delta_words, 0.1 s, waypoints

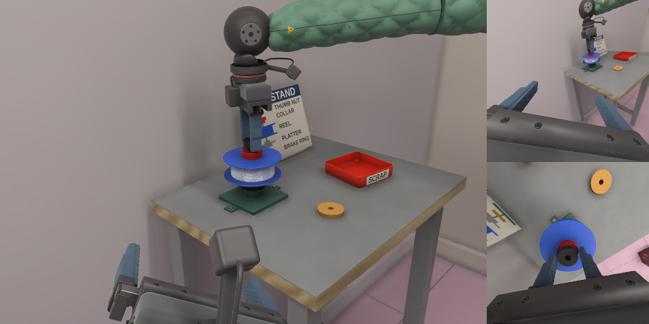R 5 289 792, 0 100 0, 32 0 -95, 42. L -54 249 323, -21 17 96, 89 44 12, 110. Camera 418, -1 39 92, 100 4 0

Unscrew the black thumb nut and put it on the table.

R right 1 tipaway 0 close 12 L away 1
